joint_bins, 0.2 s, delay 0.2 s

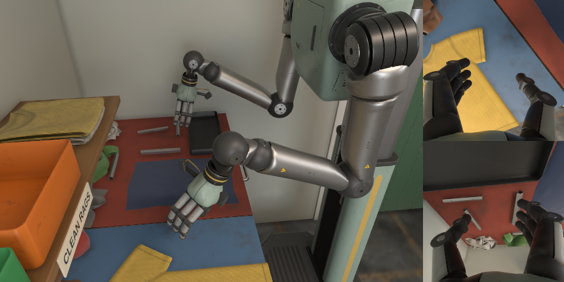R joints 3 -6 13 119 -12 -106 -93, 497 -282 917, 26 -1 -96, 0 100 -1, 84, tips 0 -52 145, 23 50 147, 0 50 147, -23 50 147. L joints -9 -1 3 129 14 -94 29, 470 267 914, 42 -1 -91, -63 -72 -29, 84, tips 0 52 145, 23 -50 147, 0 -50 147, -23 -50 147. Torso joints 811. Base. Camera 444 830 1511, -5 -84 -54, -100 7 -3

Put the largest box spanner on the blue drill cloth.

135 133 119 117 128 125 138 148 128 134 127 128 126 128 128 126 128 128 126 128 128 128 128 128 128 128 128 172 128 128 128 128 128 128 128 128 128 128 128 128 128 128 128 128
